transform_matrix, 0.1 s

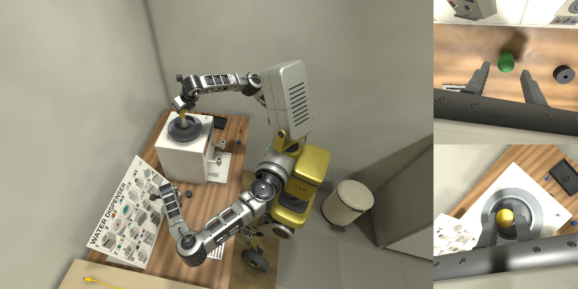R 535 48 436, 50 -13 -85, -24 -97 0, 27. L 405 357 60, -1 0 -100, 16 -99 0, 54. Base. Camera 1 606 1066, 34 -55 -76, -86 -51 -1
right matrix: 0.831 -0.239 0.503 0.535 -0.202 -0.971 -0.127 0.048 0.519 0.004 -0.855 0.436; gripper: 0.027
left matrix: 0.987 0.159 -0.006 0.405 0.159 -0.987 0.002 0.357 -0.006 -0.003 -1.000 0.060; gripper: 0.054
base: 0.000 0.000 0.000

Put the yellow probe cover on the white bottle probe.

right matrix: 0.831 -0.239 0.503 0.535 -0.202 -0.971 -0.128 0.048 0.519 0.005 -0.855 0.435; gripper: 0.000
base: 0.000 0.000 0.001
